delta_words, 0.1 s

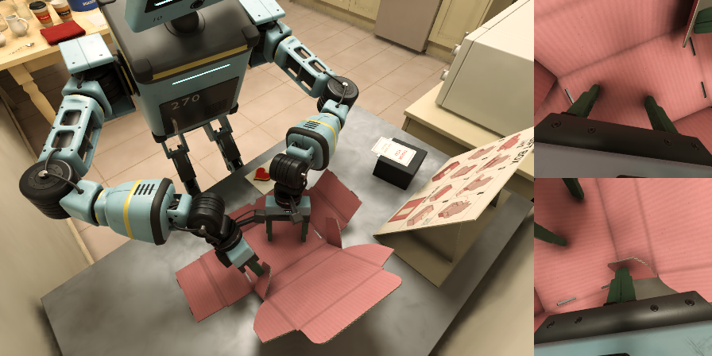R -43 697 294, 46 87 -19, 45 -41 -79, 0. L 32 738 404, -1 95 -30, -100 0 4, 80. Base. Camera 1555, -2 77 64, 100 3 0

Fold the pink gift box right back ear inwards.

R right 13 up 5 away 5 tipnear 1 tipleft 1 open 5 L down 12 tipaway 0 open 1 B500500500
